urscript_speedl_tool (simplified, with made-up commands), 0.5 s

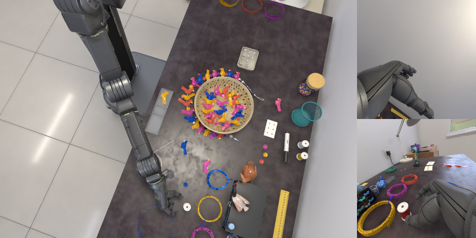R 6 953 -57, 73 64 -25, -32 0 -95, 28, tips 12 11 104, 12 67 105, 5 37 62, -8 34 56, -18 33 50. L 178 430 481, 1 -12 -99, -100 -4 -1, 81, tips 13 10 103, 18 -89 104, 3 -89 105, -11 -90 102, -24 -88 86. Camera 1756, 1 96 28, 100 -1 0

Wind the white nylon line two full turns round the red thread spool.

right: speedl(in_tool([0.008, -0.002, 0.057, 0.00, 0.00, 0.00]), a=5)
right: rq_move(166)
right: set_thumb([0.000, 0.000, 0.000])
right: set_index([0.000, 0.000, 0.000])
right: set_middle([0.000, 0.000, 0.000])
right: set_ring([0.000, 0.000, 0.000])
right: set_little([0.000, 0.000, 0.000])
left: speedl(in_tool([0.000, 0.000, 0.000, 0.00, 0.00, 0.00]), a=5)
left: rq_move(0)
left: set_thumb([0.000, 0.000, 0.000])
left: set_index([0.000, 0.000, 0.000])
left: set_middle([0.000, 0.000, 0.000])
left: set_ring([0.000, 0.000, 0.000])
left: set_little([0.000, 0.000, 0.000])
